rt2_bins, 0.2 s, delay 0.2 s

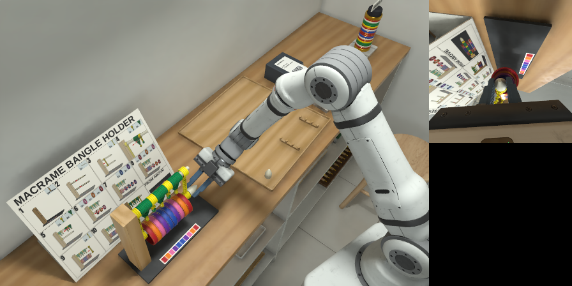R 541 274 121, 5 76 -65, -91 -24 -35, 22. Base. Camera 15 547 1015, 54 -36 -76, -56 -83 0

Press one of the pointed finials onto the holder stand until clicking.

0 128 126 128 127 128 128 169 128 128 128
